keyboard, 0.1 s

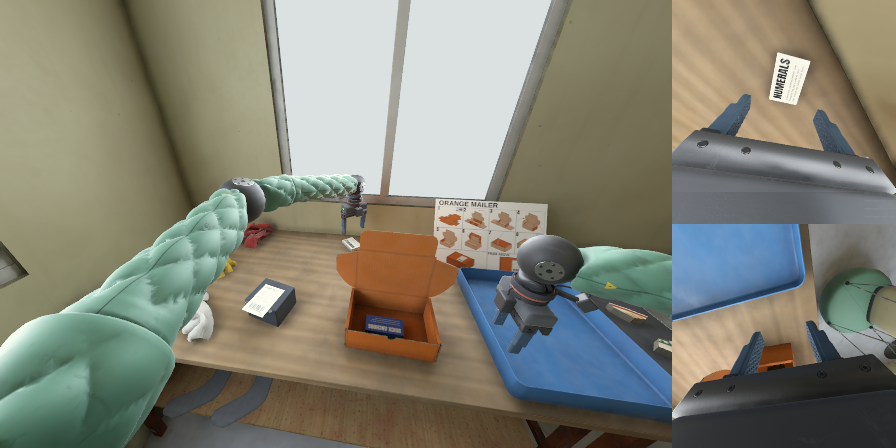R 383 461 327, 0 100 0, -17 0 -99, 60. L 79 514 906, 0 100 0, 87 0 49, 88. Base. Camera 623, 0 48 88, 100 0 0

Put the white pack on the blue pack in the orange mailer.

-
